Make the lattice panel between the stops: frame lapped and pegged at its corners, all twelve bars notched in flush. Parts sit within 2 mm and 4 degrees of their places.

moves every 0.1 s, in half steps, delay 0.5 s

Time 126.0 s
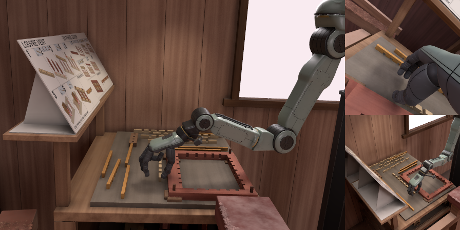C515 R492633539483598499402483497037t519528649i531582650m508585650r487548579e612604567

Rt500501500
Ri500501500
hold
hold
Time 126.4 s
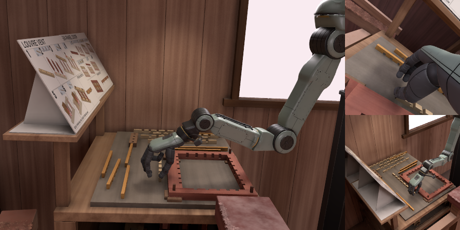C515 R492633539483598499402483497023t519534649i531576651m508577650r487548579e612604567

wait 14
R500508500
R499516503
R499512509
R498504513
R500500517
R499498522
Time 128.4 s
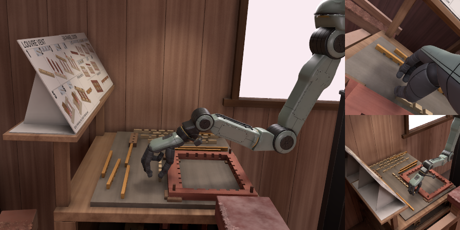C515 R492633539483598499402483497021t520536649i531576650m508576650r487548579e612604567

R499498528
R499500532
R499502534
R499500534
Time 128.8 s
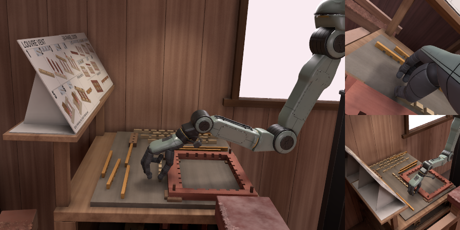C515 R492636541483598499402483497021t520536649i531576650m508576650r487548579e613604567

R500500532
R500498530
R501492515
R501488502
